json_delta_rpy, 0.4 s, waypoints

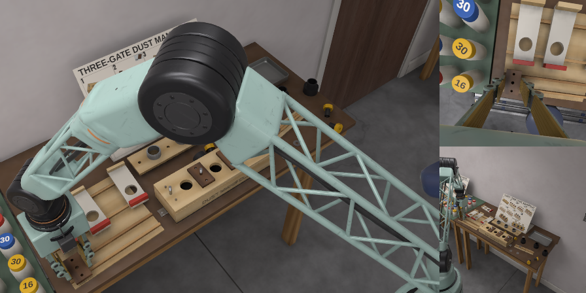R 686 535 39, 0 1 -100, 2 -100 -1, 43. Camera 69 573 1117, 50 -40 -77, -61 -79 1

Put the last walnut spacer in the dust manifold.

{"arm": {"position": {"x": 0.1, "y": 0.0, "z": 7.6}, "grip": 0.19}}
